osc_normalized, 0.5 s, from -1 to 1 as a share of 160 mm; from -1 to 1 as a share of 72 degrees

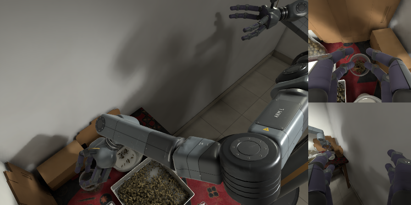R 462 -91 365, 58 80 -15, 81 -58 1, 151, tips 22 -87 176, 22 87 176, -22 87 176, -22 -87 176. L 430 820 135, 15 69 -71, 98 -20 0, 33, tips 22 26 175, 22 -26 176, -22 -24 176, -22 24 175. Camera 40 822 965, 45 -40 -80, -67 -74 0

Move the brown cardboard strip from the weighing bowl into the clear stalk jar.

[0.000, 0.000, 0.000, 0.000, 0.000, 0.000, -1.00, 0.000, 0.000, 0.000, 0.000, 0.000, 0.000, 0.000, 0.000, 0.000, 0.000, 0.000, 0.000, -0.170, -0.273, 0.418, 0.000, 0.000, 0.000, 0.06, 0.000, 0.063, -0.001, 0.000, -0.068, 0.000, 0.000, -0.071, 0.000, 0.000, 0.071, 0.000]
